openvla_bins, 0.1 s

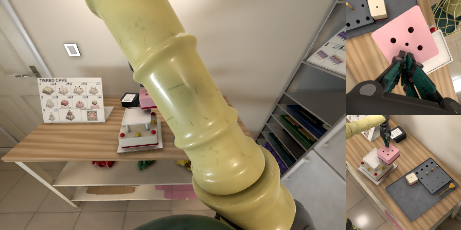R -160 -175 746, 18 85 49, -61 49 -62, 3. Base. Head -37 38. Camera 615, 0 -78 -62

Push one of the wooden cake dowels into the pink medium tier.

128 128 128 128 128 128 1 128 128 128 128 128
